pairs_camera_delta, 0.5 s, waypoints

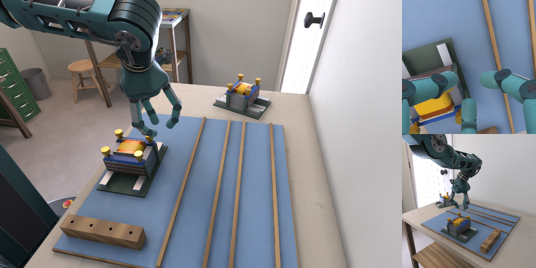R -97 -23 535, 15 75 64, 53 49 -69, 31, tips 0 -24 152, 20 12 152, -20 12 152. Base. Camera 455, -3 -77 -64

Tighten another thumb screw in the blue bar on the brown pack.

position x=-5 y=-2 z=-2 rotation rx=-10.0 ry=-36.3 rz=-34.1 grip=+1 thumb thumb_x=+0 thumb_y=+0 thumb_z=+0 index index_x=+0 index_y=+0 index_z=+0 middle middle_x=+0 middle_y=+0 middle_z=+0 | base forward=+0 left=+0 turn_left=+0.0
